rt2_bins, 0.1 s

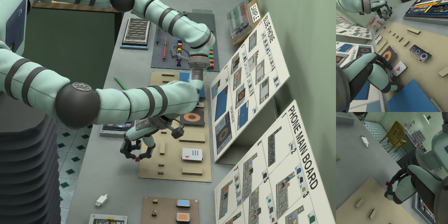R 452 -212 22, 1 0 -100, -100 -3 -1, 2, tips 15 29 90, 16 48 91, 6 38 52. L 593 99 7, 0 1 -100, -3 100 1, 11, tips 14 -22 90, 15 -56 92, 5 -37 56. Base. Camera 530 -1356 853, -1 86 -52, 100 4 5

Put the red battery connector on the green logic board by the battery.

0 122 145 129 128 128 128 254 128 128 128 128 128 128 128 128 128 128 128 128 128 128 128 255 128 128 128 128 128 128 128 128 128 128 128 128
